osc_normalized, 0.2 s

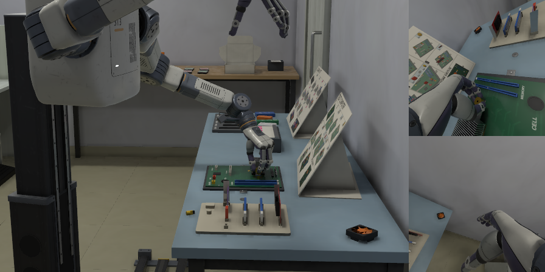R 451 17 1336, 0 0 -100, 100 0 0, 96, tips 15 -12 123, 21 106 124, 4 106 125, -13 107 122, -28 104 102. L 339 586 848, 1 0 -100, -87 49 0, 8, tips 22 -35 123, 24 -59 124, 5 -58 124, -10 -42 56, -22 -42 51. Base. Camera 749 -1410 1431, -28 93 -23, 96 29 0

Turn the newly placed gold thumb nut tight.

[0.000, 0.000, 0.000, 0.000, 0.000, 0.000, -1.00, 0.000, 0.000, 0.000, 0.000, 0.000, 0.000, 0.000, 0.000, 0.000, 0.000, 0.000, 0.000, 0.000, 0.000, 0.000, 0.000, 0.000, 0.000, -0.002, 0.007, -0.004, 1.00, 0.013, 0.037, 0.022, 0.002, -0.018, 0.009, -0.002, -0.013, 0.007, 0.000, 0.000, 0.000, 0.000, 0.000, 0.000, 0.000, 0.000, 0.000]
